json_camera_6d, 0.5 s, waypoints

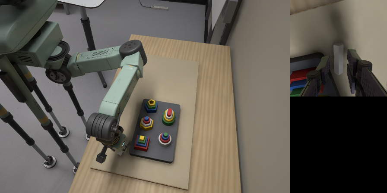R -98 196 804, 9 45 89, -90 -35 27, 28. Base. Camera 820, 0 -62 -79
{"arm": {"position": [-0.098, 0.196, 0.804], "rotation": [-0.435, 0.820, -0.373, -0.896, -0.351, 0.272], "gripper": 0.028}, "base": [0.000, 0.000, 0.000]}

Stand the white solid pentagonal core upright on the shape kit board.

{"arm": {"position": [-0.099, 0.215, 0.827], "rotation": [-0.424, 0.820, -0.385, -0.901, -0.340, 0.270], "gripper": 0.028}, "base": [0.000, 0.000, 0.000]}
